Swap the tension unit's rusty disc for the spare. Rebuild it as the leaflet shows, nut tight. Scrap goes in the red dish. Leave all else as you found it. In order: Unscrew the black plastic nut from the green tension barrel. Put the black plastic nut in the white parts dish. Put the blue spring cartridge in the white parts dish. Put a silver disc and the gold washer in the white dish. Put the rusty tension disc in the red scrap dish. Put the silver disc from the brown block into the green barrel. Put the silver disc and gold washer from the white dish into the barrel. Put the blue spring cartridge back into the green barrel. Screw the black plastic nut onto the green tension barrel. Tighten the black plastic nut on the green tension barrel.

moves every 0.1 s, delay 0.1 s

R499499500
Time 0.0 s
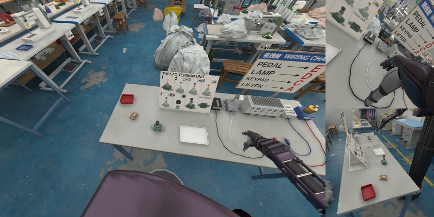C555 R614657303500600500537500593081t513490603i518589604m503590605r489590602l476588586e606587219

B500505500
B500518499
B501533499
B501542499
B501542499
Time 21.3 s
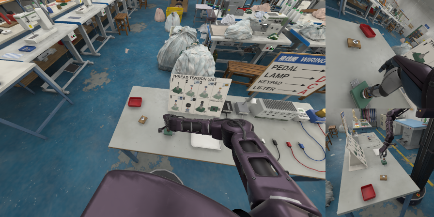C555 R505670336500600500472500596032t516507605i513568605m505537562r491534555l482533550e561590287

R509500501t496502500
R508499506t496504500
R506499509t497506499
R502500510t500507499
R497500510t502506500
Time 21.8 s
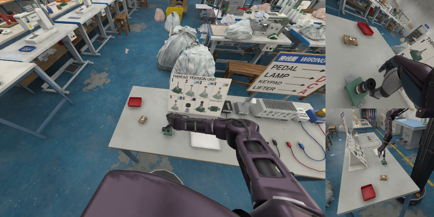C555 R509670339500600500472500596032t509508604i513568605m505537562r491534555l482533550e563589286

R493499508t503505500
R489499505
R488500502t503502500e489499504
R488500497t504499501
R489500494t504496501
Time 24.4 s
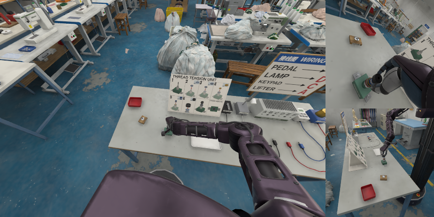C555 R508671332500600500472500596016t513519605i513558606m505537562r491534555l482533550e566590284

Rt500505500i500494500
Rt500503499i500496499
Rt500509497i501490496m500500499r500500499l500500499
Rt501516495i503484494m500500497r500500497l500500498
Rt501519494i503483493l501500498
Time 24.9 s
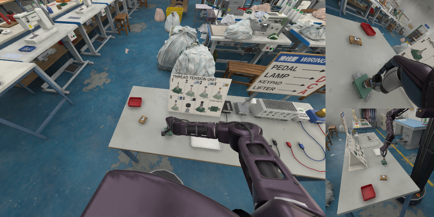C555 R508671332500600500472500596012t513521605i513554606m505537562r491534555l482533550e566590284

Ri503483494m500500497l501500498
R499495500m500500497r500500498l501500498
R500489500t502518495r500500498e504490504
R509486500500504500500m500500497r500500498l500500498
R520488500500509500500
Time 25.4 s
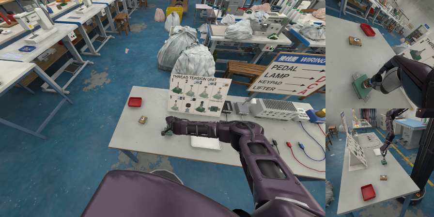C555 R508668332500600500472500596010t512523604i513553605m505537557r491533551l483533547e567588285

R530498501500514500500m500500498r500500498l500500498
R537510501500517500500m500500498r500501498
R539517501500517500500e512509487
R539519502500517500500e509509488
R538518502500518500500m500501499r500501499l500501499e507510488
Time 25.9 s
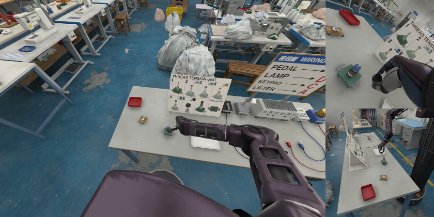C555 R523669332500600500494500600010t513523604i513553605m505537554r492534549l482533544e575589279

R539519501500518499500
R539520501500518499500
R537523501500517500500
R528526501500513500500
R519528501501509499500r500501499l500501499e486515497
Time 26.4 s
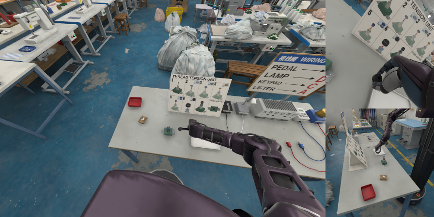C555 R546681334499600500530501595010t513523604i513553605m505538553r492535548l482534544e577596273

R508524500501505499500
R502517500
R499509500
hold
R500508499
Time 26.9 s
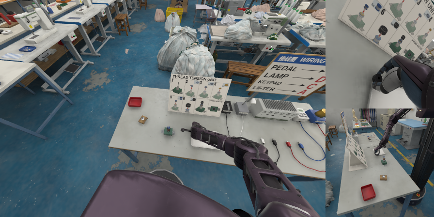C555 R552690335500600500539500592010t512523604i513553605m505538553r492536547l481535543e572601273

hold
R500507499
R500502499
R500495498
R506487487
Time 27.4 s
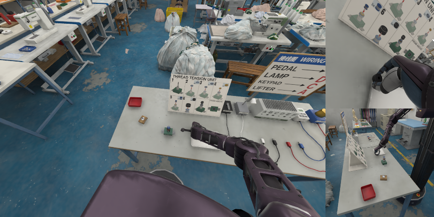C555 R552690334500600500538500592010t512523604i513553605m505538553r492536547l481535543e572601272

R513482472
R517492464e531492479
R516506465
R510515477
R503518491
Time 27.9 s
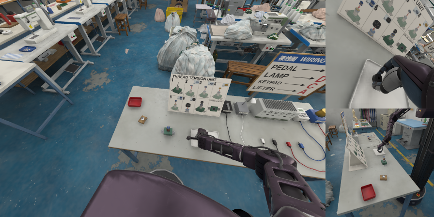C555 R559687321500600501538499592010t513523604i513553605m505538553r492536547l481535543e585598264

R499513499
hold
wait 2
Rt500511497i501489497
Rt500502500i500498500
R500501500500499500500t500498500i500502500
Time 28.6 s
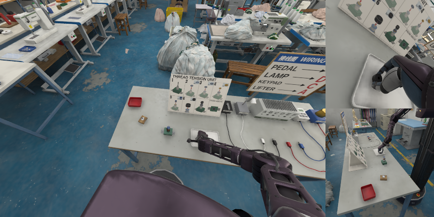C555 R560692319500600500538500592010t513523604i513553605m505538553r492536547l481535543e584601261

Rt500496500i500504500
R500501500t500496500i500505500
R500499500t500497500
R499492500t500497500
R497482500t500499500i500502500m500500501r500500501l500500501
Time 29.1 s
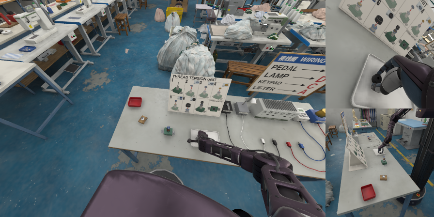C555 R560692319500600501537500593015t513519604i513557605m505538553r492536547l481535543e584601261

R489473502500497500500m500499504r500500503l500499503e510484506
R479468505500493500500t500501500m500498506r500499503
R467471509499488500500m500499506r500498505l501498504
R458477511499485499500m500500505r500500503l500500503
R454481512500484499500r500500503e487493522
